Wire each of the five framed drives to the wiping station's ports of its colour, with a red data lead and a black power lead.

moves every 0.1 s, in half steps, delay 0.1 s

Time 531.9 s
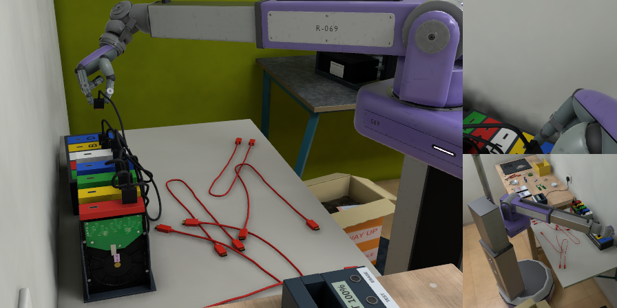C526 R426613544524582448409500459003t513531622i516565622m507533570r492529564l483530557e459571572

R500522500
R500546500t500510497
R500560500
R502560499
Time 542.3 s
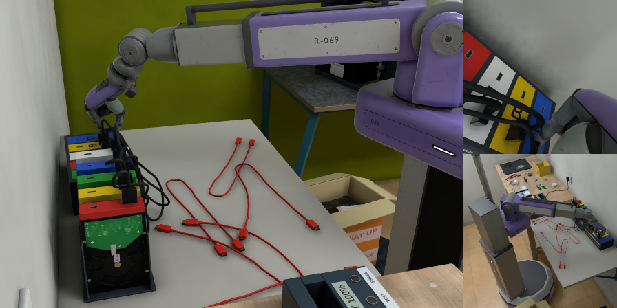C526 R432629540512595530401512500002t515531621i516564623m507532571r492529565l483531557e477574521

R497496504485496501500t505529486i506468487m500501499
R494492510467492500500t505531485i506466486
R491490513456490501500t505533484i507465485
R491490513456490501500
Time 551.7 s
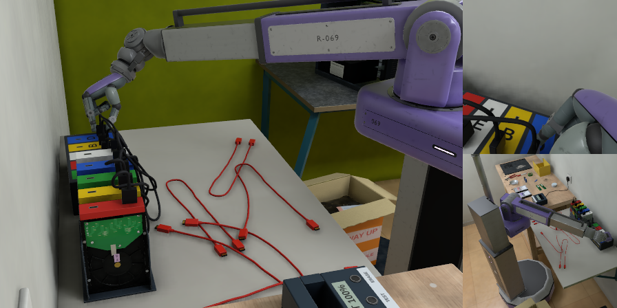C526 R426630544510588453404497473001t518532621i516564623m507533570r492528564l483531556e468584566

R499510507484486494500
R499510507484486494500
R498510505487488495500
R500510504491492495500
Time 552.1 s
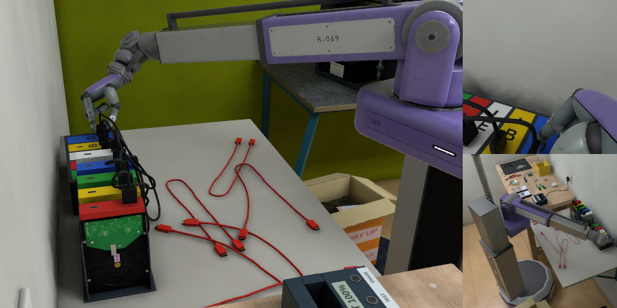C526 R426630545516583446406496467001t518532621i516564623m507533570r492528564l483531556e464587571

R501510502496504495500t501538478i508457478
R503510501498514496500
R504510500500514500500
hold
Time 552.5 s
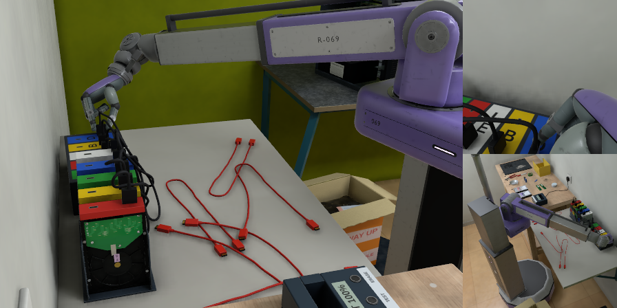C526 R426631546516579441405497469001t517532621i516564623m507533570r492528564l483531556e463589573

R502512499502498499500
R499512498502492499500
R499512498502492499500
Rt502537479
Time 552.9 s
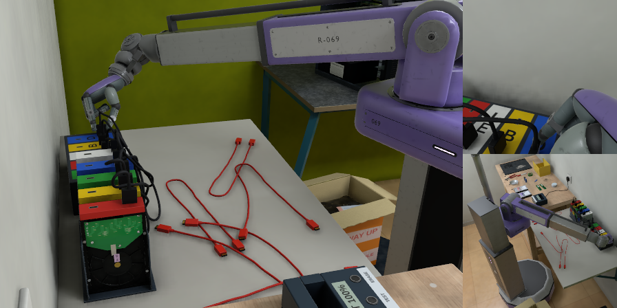C526 R426631546516579442405496468001t517533621i516564623m507533570r492528564l483531556e464589573

hold
hold
R504512498502504499500t502539478i508454475
R504512498502508499500
R503512496502508499500t502539477i508453474
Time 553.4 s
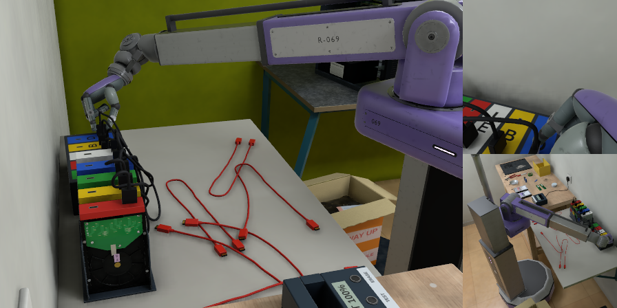C526 R426631546517579442405496468001t517533621i516565623m507533570r492528564l483531556e463589574

R501512497502502499500i508453474
R500512496502492499500
R498512496502486499500
R499512498502488499500
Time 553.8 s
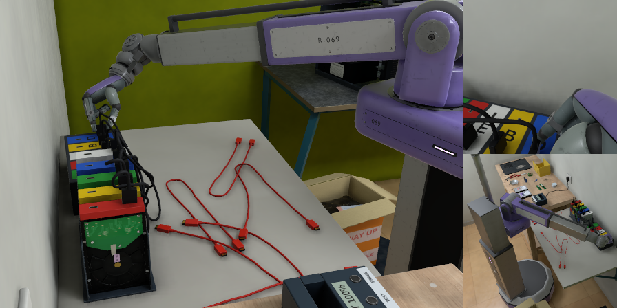C526 R426631545515579441405496470001t516533621i517565623m507533570r492528564l483531556e464589573

R499512498
R501512497502504499500
R504512498502512499500
R504514498500512500500
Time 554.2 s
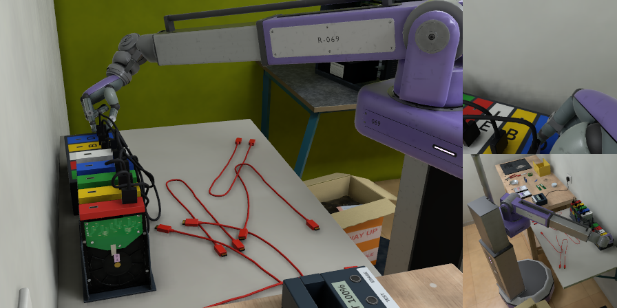C526 R426631545518580442406497466001t517533621i516565623m507533570r492528564l483531556e462589574

hold
R499514498502494499500t502538479
R498514496502486499500t505540475i508454476
R499514498502492499500
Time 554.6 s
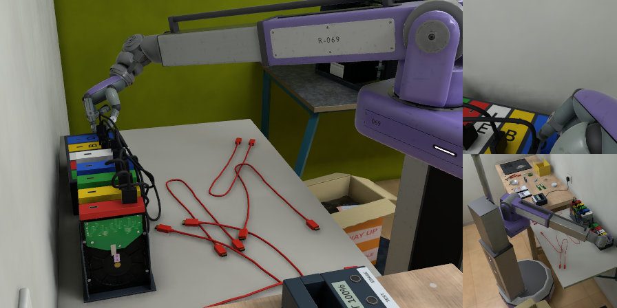C526 R426631545515579441405496471001t517533621i517565623m507533570r492528564l483531556e464590573

R501514497502502499500
hold
hold
Rt502538477
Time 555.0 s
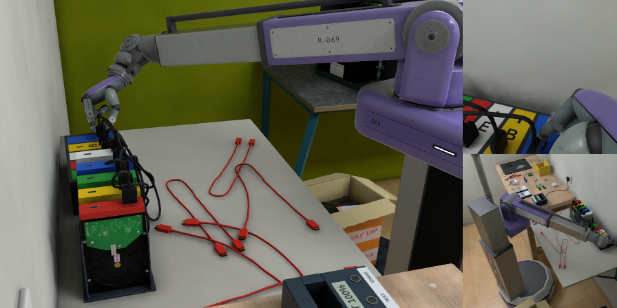C526 R426631545517579442405496468000t519535620i516566623m507533570r492528564l483531556e463590573

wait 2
R502512499502496499500t502539476i509452474
R502512499502492499500
R502512499502492499500
hold
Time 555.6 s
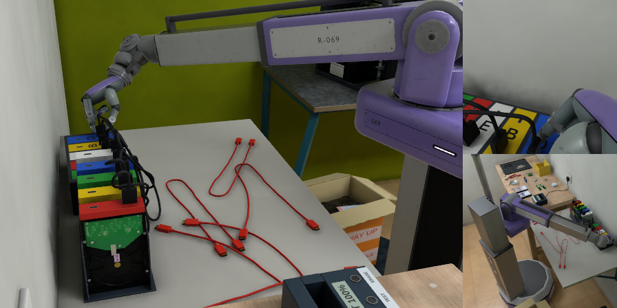C526 R426631545518580442406496465000t519535620i516567623m507533570r492528564l483531556e462590573

R504512498502504499500
R504514500500512500500t501537477i510450473
R506514499500514500500
R504514498502510499500t503538476i510451475
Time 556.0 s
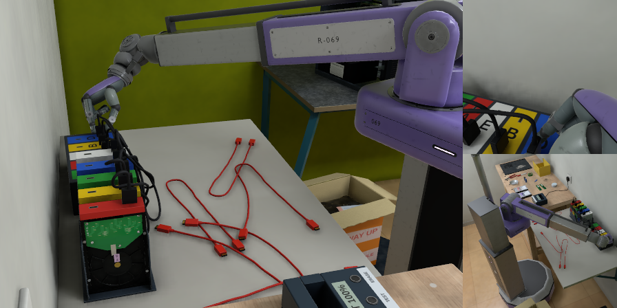C526 R426631545517580442406496467000t520536620i516567623m507533570r492528564l483531556e463590573

R501514497502498499500
R501514497502488499500
R499516498501486497500
hold
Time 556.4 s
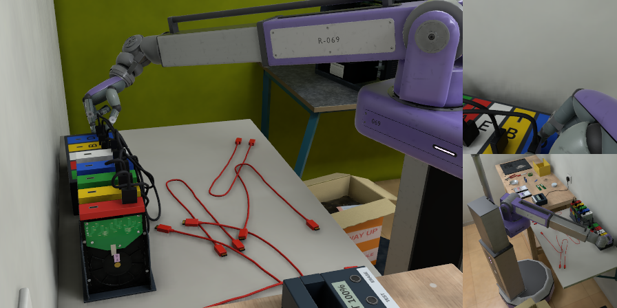C526 R426632545516580441405496469000t520537620i515568623m507533570r492528564l483531556e464590573

R504516498502504499500
R505516497502514499500
R505516497502514499500
hold
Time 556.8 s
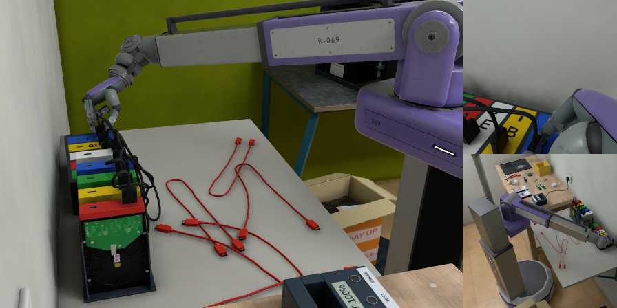C526 R426632545516580442405496468000t521538619i515569623m507533570r492528564l483531556e464590573

R501516497502498499500
R501516497501492497500
hold
hold
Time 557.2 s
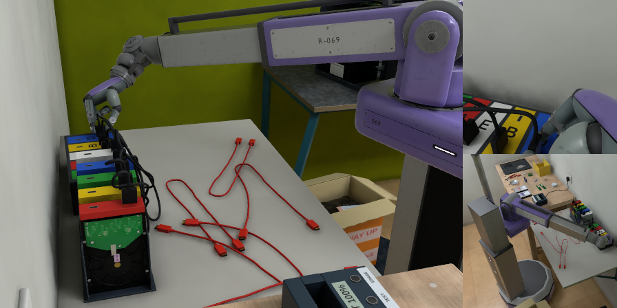C526 R426632545516579441405496468000t521538619i515569623m507533570r492528564l483531556e464590573

R501516497502500499500
hold
hold
R500514496512500501500t501534478i510450476
R499512494520500504500t500533480i509452478
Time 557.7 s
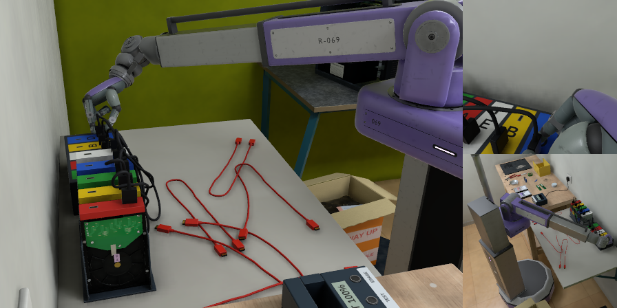C526 R426632545517580442406496467000t521538619i515569623m507533570r492528564l483531556e464590574

R498510492523500507500
R498508492523500507500t500532481i509453479
R497508493525498506500
R497508493525498506500t500532481i509454480
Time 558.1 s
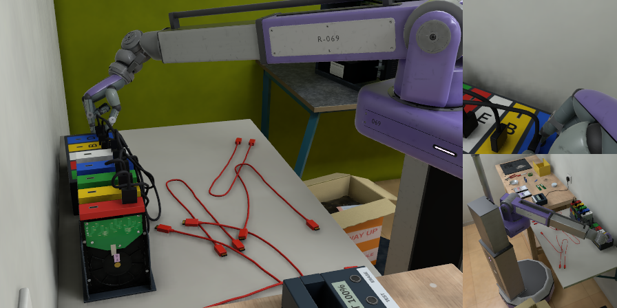C526 R426632545514587452406496466000t521538619i515569623m507533570r492528564l483531556e465586569

R496506495518496505500
R494506496511496504500
R494504496505502502500t500532482i509455481
R495504498504508503500
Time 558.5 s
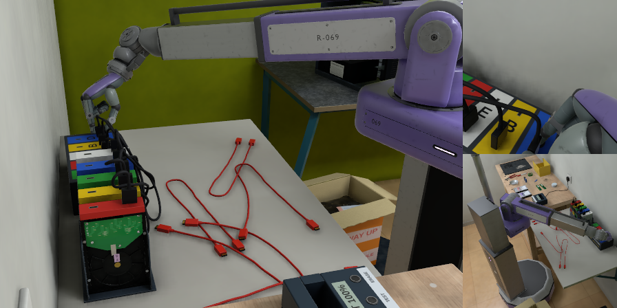C526 R426631545513592463407498462000t522536620i515568623m507533570r492528564l483531556e465583565

R496504497500504504500
R497504499499496507500t500533481i508458482
R497506499499496507500
R498506501499502507500
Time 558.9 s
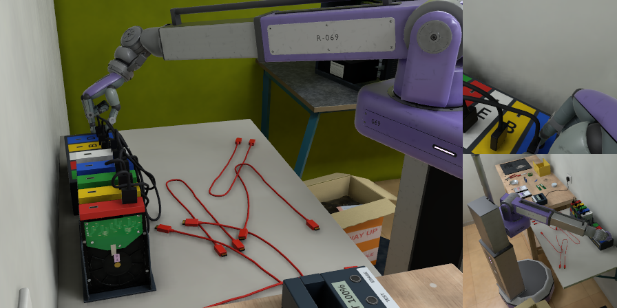C526 R426631545511592463407496463000t522535620i515567623m507533570r492528564l483531556e466583564

hold
R497506499500504504500
hold
hold
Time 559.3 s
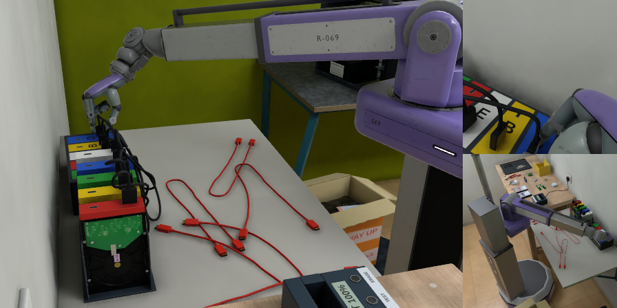C526 R426631545508592463407493464000t522535620i515567623m507533570r492528564l483531556e468584565

R497506499498500505500t500536478i509456480
R500506500498498510500t500538477i509454478
R500506500499496512500t500538476
R498506501499494512500i509454477
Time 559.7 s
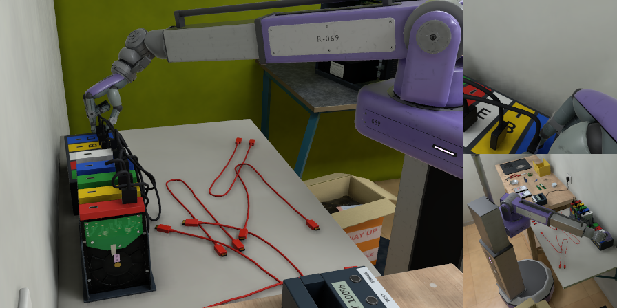C526 R426631545505592462408489463000t522536620i515567623m507533570r492528564l483531556e469585565

R498508501498492510500
R498508501497492508500
R498508501498498505500
R498510501498506505500
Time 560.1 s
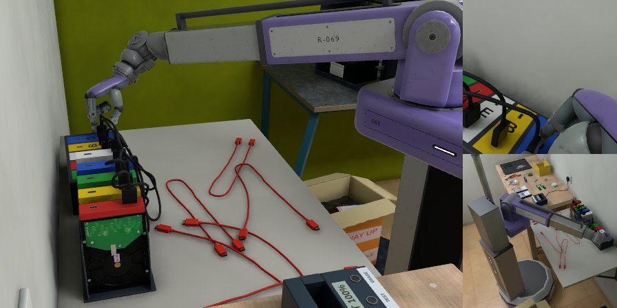C526 R426631545502592460410484458000t523536620i515567623m507533570r492528564l483531556e469586567

R500510500498512505500
R500512500500512504500
R497512499500504504500
R497512499500496504500
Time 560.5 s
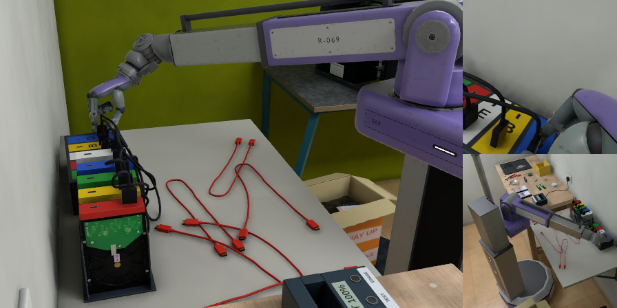C526 R427632545497591459409481464000t523537619i516568623m507533570r492528564l483531556e472587566

R496514497502490504500
R496514497502490504500
R496514497501496502500
R497514499500506500500
